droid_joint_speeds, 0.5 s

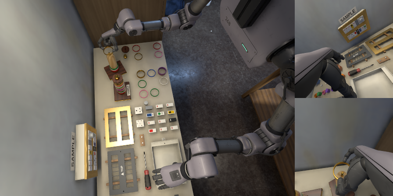R joints 3 19 101 15 -60 52, 540 -357 238, 26 43 -87, 79 -61 -6, 32, tips 15 15 113, 24 78 114, 5 45 63, -12 43 56, -28 40 51. L joints -9 25 121 18 -73 13, 433 359 258, 0 0 -100, -100 0 0, 96, tips 15 12 123, 26 -105 124, 5 -106 125, -16 -106 122, -40 -102 103. Torso joints 720. Base. Camera 505 304 1062, -11 -34 -93, -95 30 0

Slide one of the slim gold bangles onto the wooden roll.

[-0.04, 0.02, -0.22, 0.20, 0.30, -0.05, 0.83, 0.000, 0.000, 0.000, 0.000, 0.000, 0.000, 0.000, 0.000, 0.000, 0.000, 0.000, 0.000, 0.000, 0.000, 0.000, 0.00, 0.00, 0.00, 0.00, 0.00, 0.00, 0.00, 0.000, 0.000, 0.000, 0.000, 0.000, 0.000, 0.000, 0.000, 0.000, 0.000, 0.000, 0.000, 0.000, 0.000, 0.000, 0.000, 0.000, 0.000, 0.000]
